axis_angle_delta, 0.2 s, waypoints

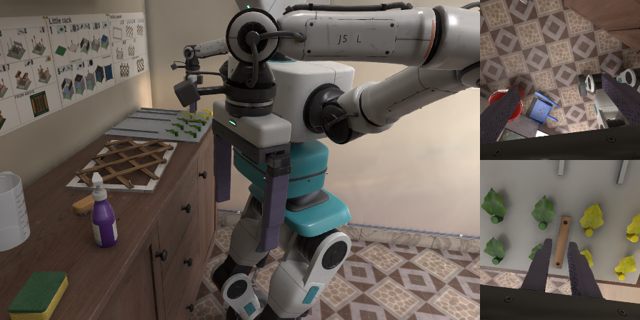R 1 -727 73, 1 1 -100, -62 -78 -1, 25. L 364 346 238, 0 0 -100, 0 -100 0, 128. Base. Camera 592 710 529, -47 -78 -42, -87 50 4

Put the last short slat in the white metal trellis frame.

right position: -0.3 -0.4 0.0; rotation: -0.67 0.73 -0.10 0.5
left position: 0.0 0.0 0.0
base: 0.0 0.0 0.0
